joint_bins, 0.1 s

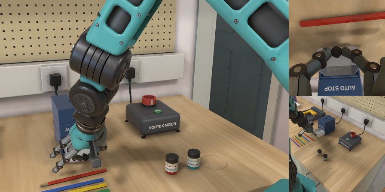R joints -36 40 117 23 3 -43, 493 193 33, 48 -14 -87, 29 96 0, 10, tips 0 -14 121, 19 71 119, 0 11 122, -19 71 119. Camera -100 514 404, 72 -61 -31, -64 -77 1

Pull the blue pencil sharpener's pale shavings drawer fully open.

128 128 128 128 128 128 0 128 128 128 128 128 128 128 128 128 128 128 128
